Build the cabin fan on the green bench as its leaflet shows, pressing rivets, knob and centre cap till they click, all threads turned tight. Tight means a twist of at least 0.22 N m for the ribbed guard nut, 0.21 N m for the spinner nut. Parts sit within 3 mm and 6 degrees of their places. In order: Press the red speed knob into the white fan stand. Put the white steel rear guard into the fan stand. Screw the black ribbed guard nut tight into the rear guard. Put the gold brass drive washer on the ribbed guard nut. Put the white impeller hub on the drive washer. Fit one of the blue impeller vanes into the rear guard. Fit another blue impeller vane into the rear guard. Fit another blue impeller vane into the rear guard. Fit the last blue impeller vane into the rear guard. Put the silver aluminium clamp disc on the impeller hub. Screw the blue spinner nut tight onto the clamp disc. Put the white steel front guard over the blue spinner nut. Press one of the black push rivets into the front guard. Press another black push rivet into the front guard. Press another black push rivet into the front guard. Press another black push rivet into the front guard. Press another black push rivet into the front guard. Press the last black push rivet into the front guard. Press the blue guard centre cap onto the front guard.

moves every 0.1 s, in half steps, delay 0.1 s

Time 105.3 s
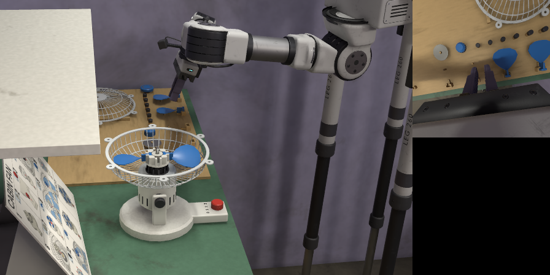C528 R481709713466594494483501599016e502636629

R506538576e484526577
R505532550e491524552
R503528524
R500518508
hold
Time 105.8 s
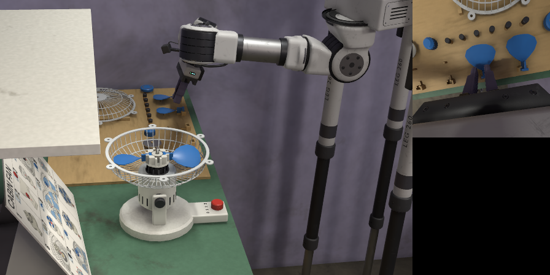C528 R482717725467594494483500598016e499641640

R500502500
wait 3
R500510500500506500500
R502522502500510500500
R502526502500508500500
R502522502500504500485
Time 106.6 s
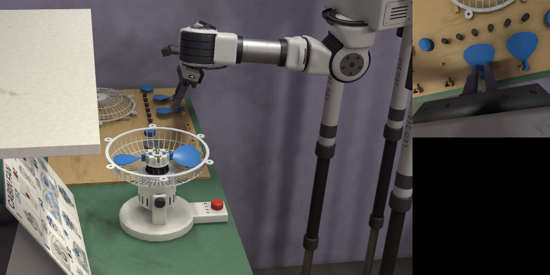C528 R482720725466594496486500599016e499643640

R500512500
hold
hold
R500498500
R500486500
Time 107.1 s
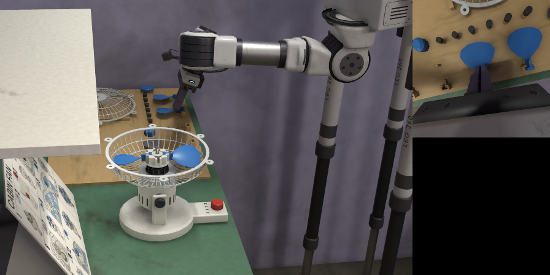C528 R483723725466594496488500599004e499645640

R498468498
R498450492500504500500e505464488
R497442480500508500500
R497444450500516500500
R494448420500526500500
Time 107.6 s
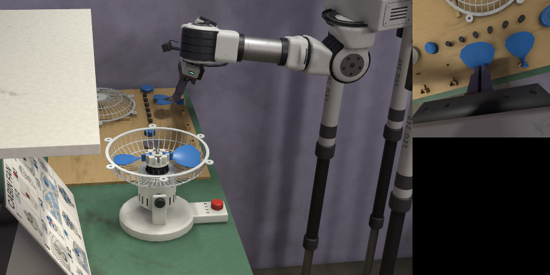C528 R482714723466594497491500600004e500639637

R493448400500532500500e540464378
R494448392500536500500e557460369
R494448390500538500500
R496448390500538498500
R494446390500536498500
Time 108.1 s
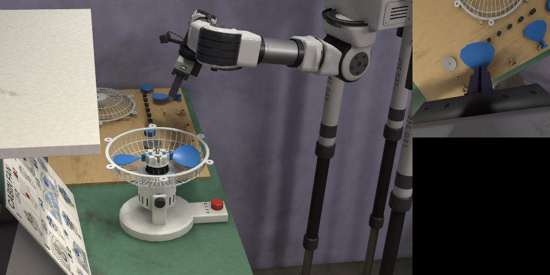C528 R481699695466594508523500597004e516630599

R494446390500536500500
R494446388500538500500e601496403
R496448388500538500500e602502415
R496448388500538500500e598512429
R496450388500538500500e591522441
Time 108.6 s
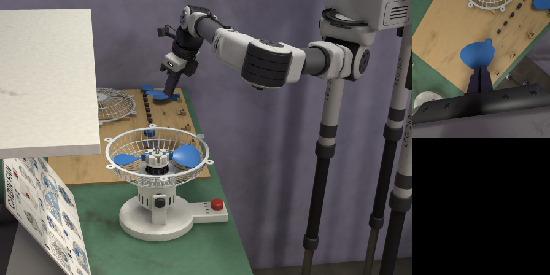C528 R479685666471594519554500584004e542630574

R494450388500538500500
R496454386500538500500
R496462384498540500500
R496472380498540500500e549528478
R496484378500540500500e545524482
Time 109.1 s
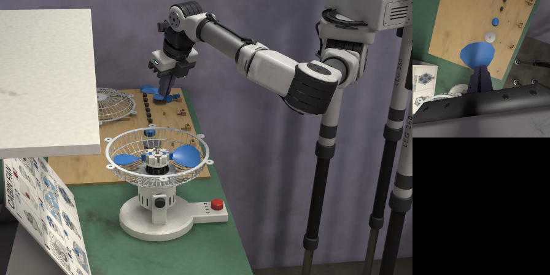C528 R478674639478594527577500564004e558637565

R496494378500542500500
R496500380498542500500
R496502384498538500500
R497506398498534500500e504512498
R498512416500528500500e500504500
